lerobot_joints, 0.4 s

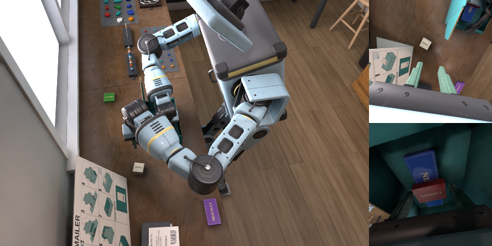R joints 92 -2 -109 93 76 -93 12, 329 6 34, -1 -35 -94, 100 -3 0, 81. L joints 109 50 -87 110 92 -93 -29, 456 234 246, 1 0 -100, -100 0 -1, 36. Torso joints 469. Base. Camera 433 839 1252, -13 -55 -82, -98 19 3
{"right_j1.pos": 92.5, "right_j2.pos": -2.1, "right_j3.pos": -109.4, "right_j4.pos": 93.3, "right_j5.pos": 76.4, "right_j6.pos": -93.3, "right_j7.pos": 11.9, "right_grip.pos": 74, "left_j1.pos": 109.4, "left_j2.pos": 49.7, "left_j3.pos": -86.8, "left_j4.pos": 110.3, "left_j5.pos": 91.7, "left_j6.pos": -93.5, "left_j7.pos": -29.5, "left_grip.pos": 33, "t1.pos": 468.6, "forward.pos": 0.0, "left.pos": 0.0, "turn_left.pos": 0.0}

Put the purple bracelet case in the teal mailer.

{"right_j1.pos": 96.9, "right_j2.pos": 1.2, "right_j3.pos": -104.5, "right_j4.pos": 101.2, "right_j5.pos": 80.3, "right_j6.pos": -97.5, "right_j7.pos": 14.5, "right_grip.pos": 74, "left_j1.pos": 106.3, "left_j2.pos": 58.8, "left_j3.pos": -87.5, "left_j4.pos": 119.1, "left_j5.pos": 89.1, "left_j6.pos": -91.2, "left_j7.pos": -30.3, "left_grip.pos": 74, "t1.pos": 468.6, "forward.pos": 0.0, "left.pos": 0.0, "turn_left.pos": 0.0}
